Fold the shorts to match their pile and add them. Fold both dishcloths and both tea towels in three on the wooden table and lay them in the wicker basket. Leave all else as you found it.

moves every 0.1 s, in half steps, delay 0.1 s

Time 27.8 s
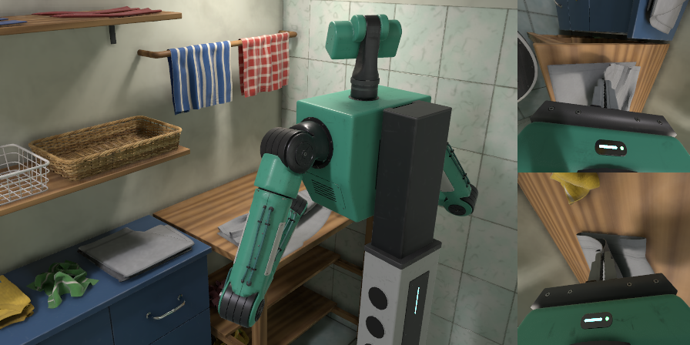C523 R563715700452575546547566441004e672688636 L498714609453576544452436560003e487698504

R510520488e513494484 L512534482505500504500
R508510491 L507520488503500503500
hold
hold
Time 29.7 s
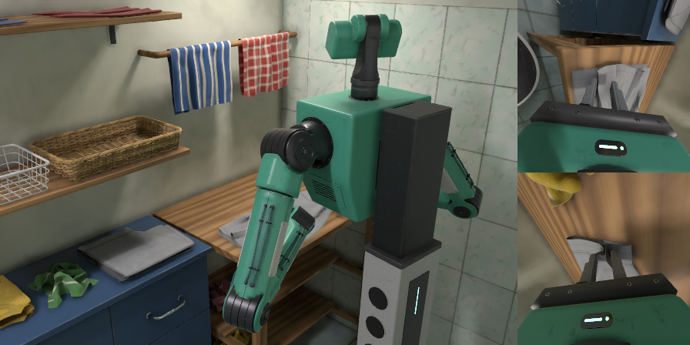C523 R565721697452575546547566441026e674688631 L502721605452575545453434559026e489696498

R524494473 L524494473e507494485
R527492470 L528494471e514494480
R526490475 L526490475e515494484
R522486479 L522486479
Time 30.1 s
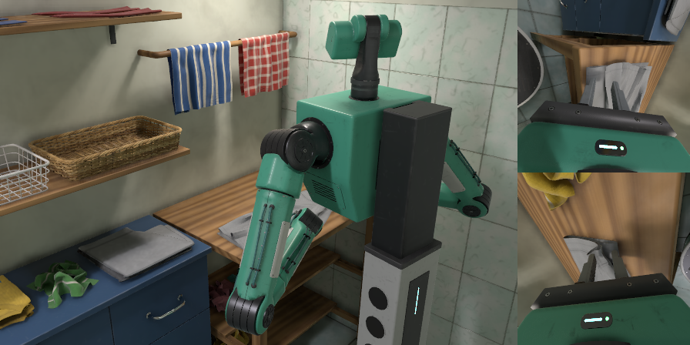C523 R570720692452575546547566441030e679684625 L507719599451574546454433558030e491695494

R518482481 L518484481
R517478483e519482495 L515478484
R515474484e520482501 L515474484
R511474486e514484499 L514474486
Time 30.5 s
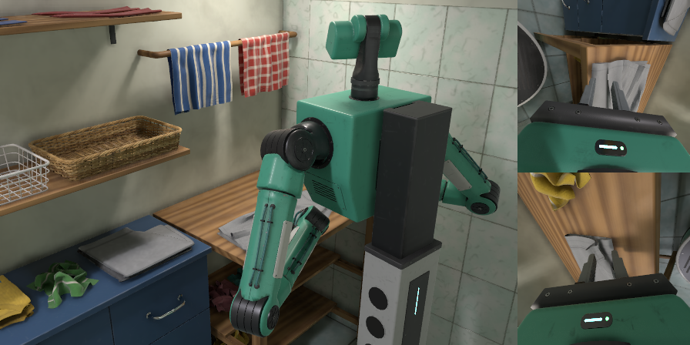C523 R574715688452575546547566441030e684680624 L511715596451574546454434558030e494694492

R508482491e507490498 L508484493
L501494498
hold
hold
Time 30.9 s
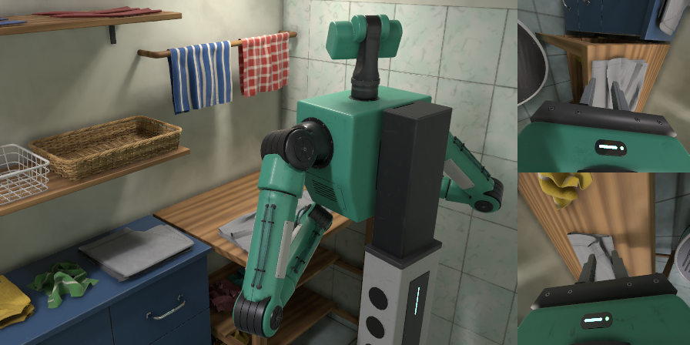C523 R575713687452575546547566441030e685679623 L512713595451574546453434558030e495694491

hold
R498498499
R496498502 B499500499
R493498505 L497498503 B497501498
R491500508500498500500 L495498506500498500500 B495502497
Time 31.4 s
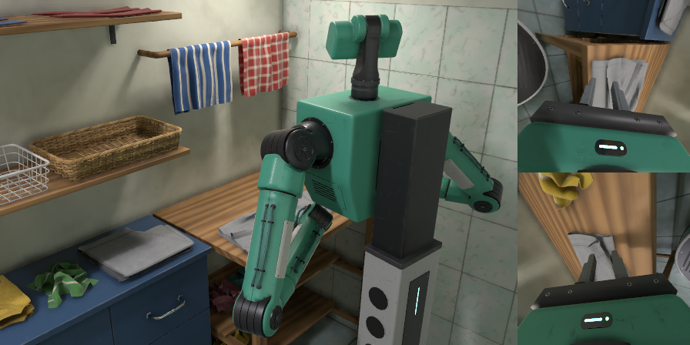C523 R575713687452575546547566441030e685680623 L512713595452574546454434559030e495694491

R488498511 L492498507 B493502496
R486498514500498500500 L490500510500498500500 B492503495
R482498516500498500500 L490500512500498500500 B490503493
R478498518500496500500 L490498515500498500500 B489504492
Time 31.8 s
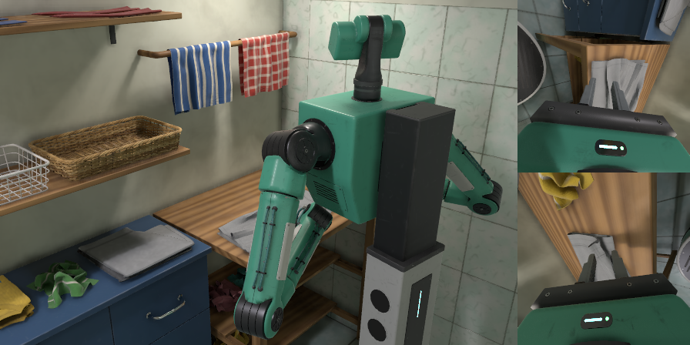C523 R575713687452575546547566441030e684682623 L512713595451575546454434559030e496696492

R477498522500496500500 L487498516500496500500e496510520 B488504492
R476498527 L486498517500496500500 B487505492
R471498526500496500500 L485500519500496500500 B486505491
R473498524e479508539 L486500517500496500500 B485505490
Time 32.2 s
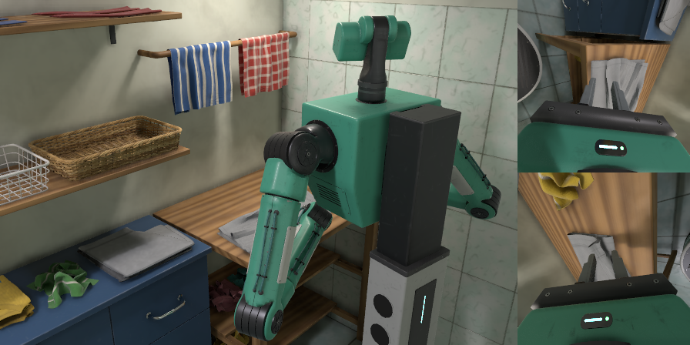C523 R574713687453575546547566441030e683685621 L512713595451575545454434559030e496698492

R474496525500496500500e479508539 L485498519501496498500 B485505490
R473498527500496500500e477510535 L485498519 B485505490
R473498527500496500500 L485498519500496500500 B486504490
R474498525500496500500 L486498517 B486504491
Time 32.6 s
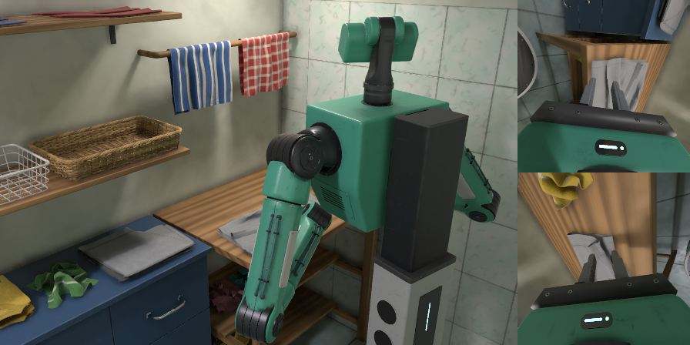C523 R575713687453575546547565441030e682687620 L512713595452575546453434559030e497700493

R476498524502496501500 L487498516500496500500 B487505491
R478498521502496501500 L487500513 B488504492
R479496516 L487500513500498500500e496506517 B489503493
R482498516500498500500 L490498512502498501500e495506516 B490503494
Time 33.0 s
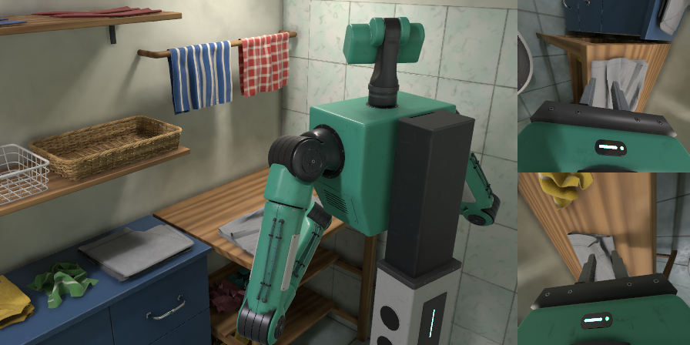C523 R575713687452575546547566441030e680689617 L512713595452575546454434559030e497701493

R486498514 L494498511502498501500e498504512 B492503495
R490498510500498500500 L495498506500498500500e501502508 B494502496
R493496505 L496498502e501502506 B496502497
R496498502 L499500502
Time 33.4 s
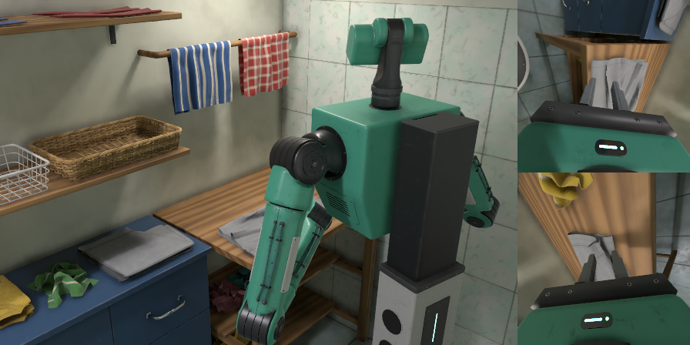C523 R575713687452575546547566441030e680689616 L512713595452575546454434559030e497702493

hold
hold
hold
hold
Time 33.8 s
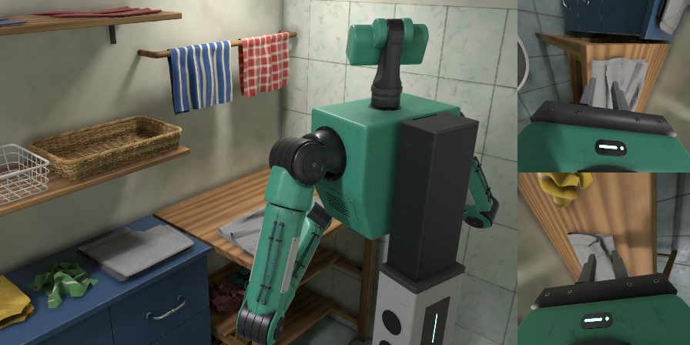C523 R575713687452575546547566441030e679690616 L512713596452575546454434559030e497702493

R487494500502488491506 L495494509493510499506e508506512
R475490503503478484511 L490488522484518500512e515510525
R471490505502474478500 L487488528482520501500e503510538
R473492504502474478506 L489490527483522499505e485508544
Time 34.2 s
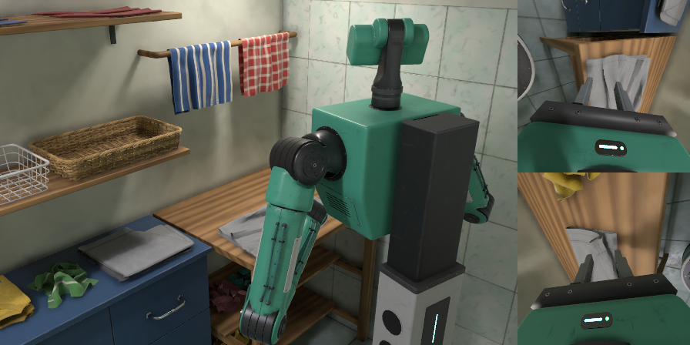C523 R570712688455579541561561449041e676687625 L510711600456579544461440570042e498704498

R473492501502474481500 L487490526483522499500
R473492501502474481506 L487490523482522501506
R475492503504474480500 L488492524482522501500
R475494503502474478505 L488494524483520499506
